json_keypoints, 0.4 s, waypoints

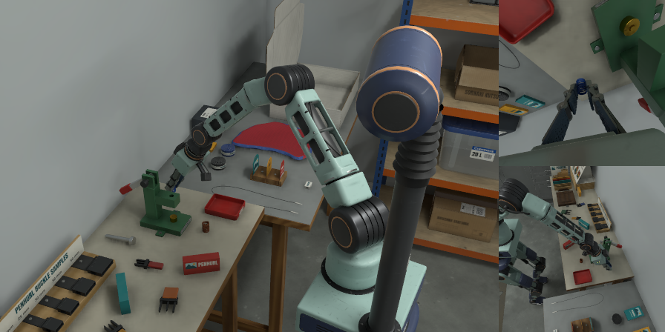R 688 -184 65, 51 -4 -86, 9 100 0, 20. Base. Camera -209 946 1121, 40 -72 -57, -87 -49 1
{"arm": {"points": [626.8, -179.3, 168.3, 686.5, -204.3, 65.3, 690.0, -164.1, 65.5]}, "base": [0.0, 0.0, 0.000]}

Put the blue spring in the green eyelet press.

{"arm": {"points": [574.1, -143.3, 251.9, 636.7, -149.1, 149.1, 635.4, -129.1, 149.2]}}
